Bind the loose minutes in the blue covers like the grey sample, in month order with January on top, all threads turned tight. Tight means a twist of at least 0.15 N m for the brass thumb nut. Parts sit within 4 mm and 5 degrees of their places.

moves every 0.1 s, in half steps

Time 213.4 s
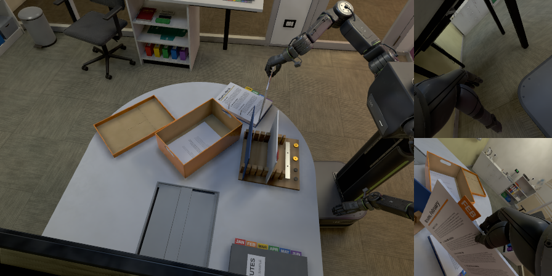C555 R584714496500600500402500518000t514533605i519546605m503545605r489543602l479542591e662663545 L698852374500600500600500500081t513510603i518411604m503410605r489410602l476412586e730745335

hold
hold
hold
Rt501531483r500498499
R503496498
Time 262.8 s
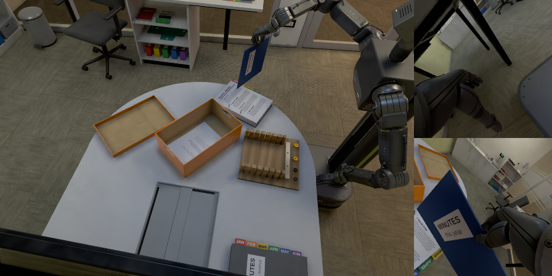C555 R572710548500600500407500537000t513535604i517546606m502544605r490541602l478541591e658663579 L678852416500600500598500481081t513510603i518411604m503410605r489410602l476412586e703745372

R547558535480496480500
R557564537470500475500
R556560530464508473500t497528484m501494497
R550548522462514474500
R544538514460520475500
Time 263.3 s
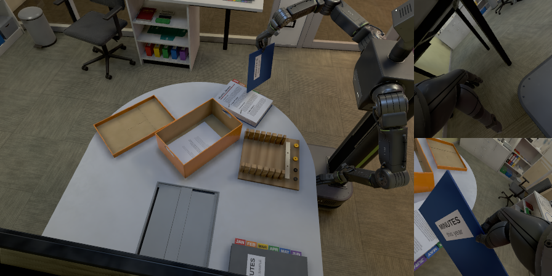C555 R582721553516597480410522537000t513535604i517546606m503544605r490541602l478541591e664671586 L678852416500600500598500481081t513510603i518411604m503410605r489410602l476412586e703745372

R537528509460524478500
R531522504460526481500
R528520501460528481500e517518515
R524516499461528482500
R522514496461528482500
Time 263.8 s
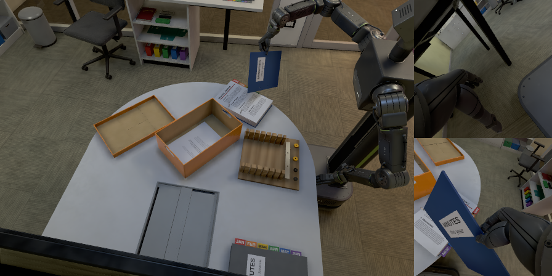C555 R588726553522585452422544543000t513534604i517546606m503544605r490541602l478541591e668675590 L678852416500600500598500481081t513510603i518411604m503410605r489410602l476412586e703745372

R521512494461530482500
R519512493461530482500
R515512491461530482500
R514512489461530482500
R511510489461530482500
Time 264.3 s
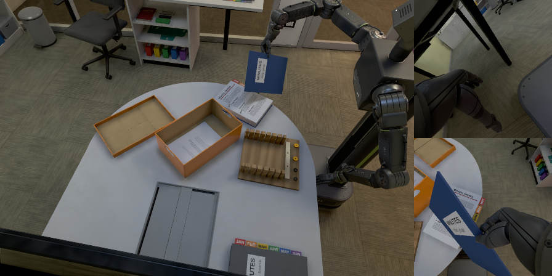C555 R590728551519567428437564544000t513534604i517546605m503544605r490541602l478541591e670679592 L678852416500600500598500481081t513510603i518411604m503410605r489410602l476412586e703745372

R509510488461530482500
R507510487461530482500
R505512486461530482500
R503512485463530481500
R501512484463530481500
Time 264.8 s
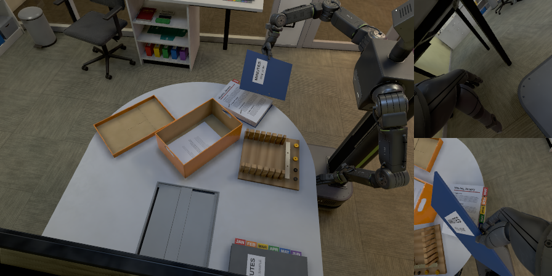C555 R591730548510545411455581536000t513534604i517545605m503544605r490541602l478541591e672684594 L678852416500600500598500481081t513510603i518411604m503410605r489410602l476412586e703745372

R498514481461530482500
R495516481461530482500e503522500
R491518479461528482500
R487520480461528482500
R481522479459528483500
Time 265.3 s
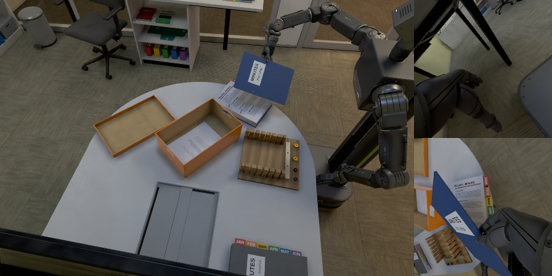C555 R589732544495520402471594521000t512533604i517545605m503544605r490541602l478541591e672689594 L678852416500600500598500481081t513510603i518411604m503410605r489410602l476412586e703745372

R477526477459530483500
R469530476459532486500
R462536477460532488500
R450544475461534489500e479566479
R443554476463534491500e478582472
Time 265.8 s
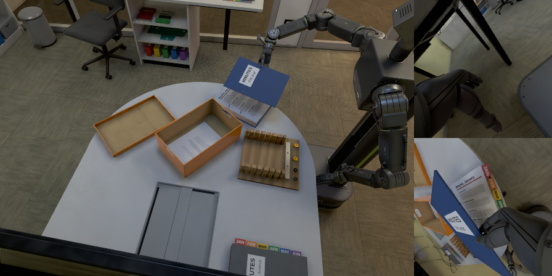C555 R581738539475496403483598500000t512533604i517545605m503544605r490541602l478541591e669697592 L678852416500600500598500481081t513510603i518411604m503410605r489410602l476412586e703745372

R440568478465532497500e478600462
R444580483468530502500e477608454
R460584488477522503500e486598455
R480576493e492580461
R493552498e498552474
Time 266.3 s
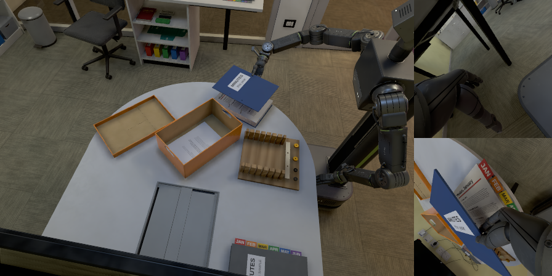C555 R571753536461480410482597486000t512533604i517545605m503544605r490541602l478541591e666715584 L678852416500600500598500481081t513510603i518411604m503410605r489410602l476412586e703745372

R500528497
hold
hold
hold
hold
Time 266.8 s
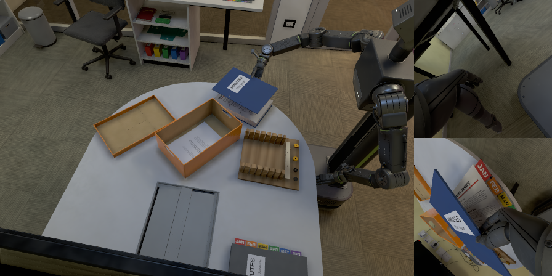C555 R571755536460480410482597486000t512533604i517545605m503544605r490541602l478541591e666719583 L678852416500600500598500481081t513510603i518411604m503410605r489410602l476412586e703745372

R499512498504496499500
R497526500512490499500
R494542499513488497500
R494548499512490499500
R499538498507494499500
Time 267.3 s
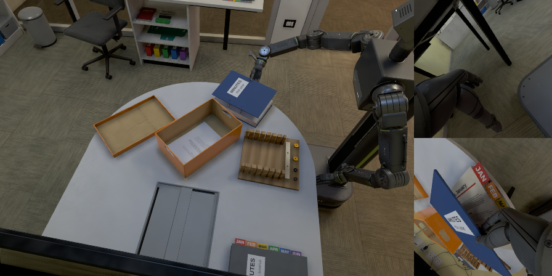C555 R570762536465487407484598492000t512533604i517545605m503544605r490541602l478541591e662719579 L678852416500600500598500481081t513510603i518411604m503410605r489410602l476412586e703745372

R500522497504496499500
hold
hold
hold
hold
R503500498502500499500
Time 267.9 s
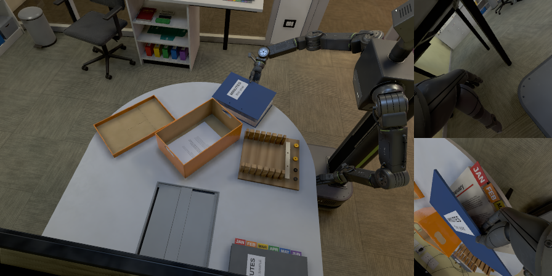C555 R570764536466489407485599493000t512533604i517545605m503544605r490541602l478541591e661720577 L678852416500600500598500481081t513510603i518411604m503410605r489410602l476412586e703745372

R503500498503500498500
hold
R503498500503500498500
R504498502
R504498502502500499500
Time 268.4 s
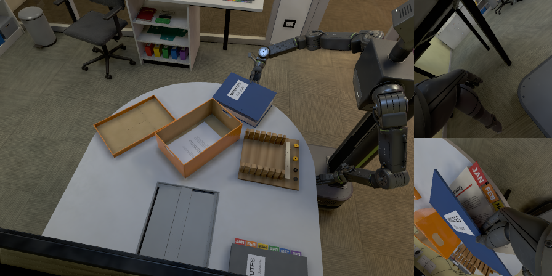C555 R570764536466492406487599496000t512533604i517545605m503544605r490541602l478541591e661720578 L678852416500600500598500481081t513510603i518411604m503410605r489410602l476412586e703745372

R504498502502500499500
R504498502503500498500
R504498502503500498500
R504498502503500498500t498531483i499481491m501495498r500498499
hold
